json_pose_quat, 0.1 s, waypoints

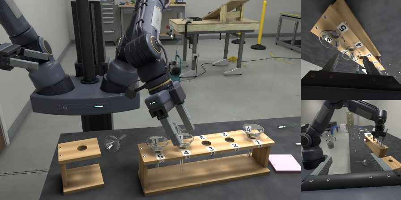R 380 -79 266, -3 97 -23, 100 4 2, 110. L 636 327 140, 27 42 -87, -83 55 0, 70. Camera 1222 210 485, -92 6 -40, 6 100 -1
{"right": {"position": [0.380, -0.079, 0.266], "rotation": [0.441, -0.539, -0.570, -0.437], "gripper": 0.110}, "left": {"position": [0.636, 0.327, 0.140], "rotation": [0.227, -0.457, 0.851, 0.125], "gripper": 0.070}}

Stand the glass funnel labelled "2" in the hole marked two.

{"right": {"position": [0.379, -0.079, 0.266], "rotation": [0.440, -0.539, -0.570, -0.437]}, "left": {"position": [0.636, 0.327, 0.126], "rotation": [0.227, -0.461, 0.849, 0.125]}}
